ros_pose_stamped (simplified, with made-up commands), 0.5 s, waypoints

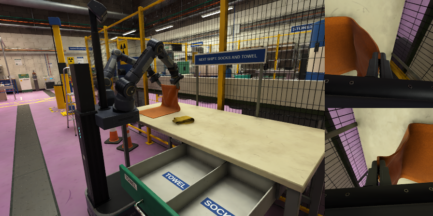R 643 -100 1050, 51 24 -82, -85 0 -53, 3. L 642 162 1050, 51 -25 -82, 85 -1 53, 3. Base. Camera -467 -1253 1249, 60 76 -24, 78 -63 -5
right_pose: {position: {x: 0.6429, y: -0.0996, z: 1.0501}, orientation: {x: -0.700, y: 0.650, z: -0.110, w: 0.275}}
right_gripper: {position: 0.0029}
left_pose: {position: {x: 0.6422, y: 0.1622, z: 1.0504}, orientation: {x: 0.701, y: 0.648, z: 0.108, w: 0.277}}
left_gripper: {position: 0.0029}
base: {forward: 0.0000, left: 0.0000, turn_left: 0.000}

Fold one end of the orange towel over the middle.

right_pose: {position: {x: 0.6481, y: -0.0995, z: 1.0448}, orientation: {x: -0.700, y: 0.650, z: -0.111, w: 0.276}}
right_gripper: {position: 0.0001}
left_pose: {position: {x: 0.6470, y: 0.1630, z: 1.0448}, orientation: {x: 0.698, y: 0.652, z: 0.109, w: 0.277}}
left_gripper: {position: 0.0000}
base: {forward: 0.0001, left: -0.0001, turn_left: 0.000}
